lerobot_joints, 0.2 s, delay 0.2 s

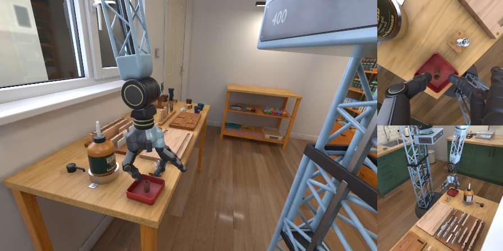R joints 33 68 -5 123 -15 -9 140, 397 -271 71, -4 -1 -100, -94 -34 5, 38, tips 0 -32 176, 30 118 163, 0 30 178, -30 118 163. Torso joints 817. Camera 319 220 454, -9 -92 -38, -100 7 7
{"j1.pos": 32.7, "j2.pos": 67.5, "j3.pos": -4.6, "j4.pos": 122.6, "j5.pos": -14.8, "j6.pos": -8.7, "j7.pos": 140.1, "grip.pos": 25, "thumb_x.pos": 0.0, "thumb_y.pos": -31.8, "thumb_z.pos": 175.9, "index_x.pos": 30.3, "index_y.pos": 117.5, "index_z.pos": 163.1, "middle_x.pos": 0.0, "middle_y.pos": 29.5, "middle_z.pos": 177.7, "ring_x.pos": -30.3, "ring_y.pos": 117.5, "ring_z.pos": 163.1, "t1.pos": 816.8}

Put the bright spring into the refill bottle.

{"j1.pos": 42.8, "j2.pos": 65.1, "j3.pos": -3.6, "j4.pos": 119.4, "j5.pos": -18.9, "j6.pos": -3.2, "j7.pos": 134.6, "grip.pos": 25, "thumb_x.pos": 0.0, "thumb_y.pos": -32.2, "thumb_z.pos": 175.8, "index_x.pos": 30.3, "index_y.pos": 123.9, "index_z.pos": 157.8, "middle_x.pos": 0.0, "middle_y.pos": 29.6, "middle_z.pos": 177.8, "ring_x.pos": -30.3, "ring_y.pos": 123.9, "ring_z.pos": 157.8, "t1.pos": 816.8}
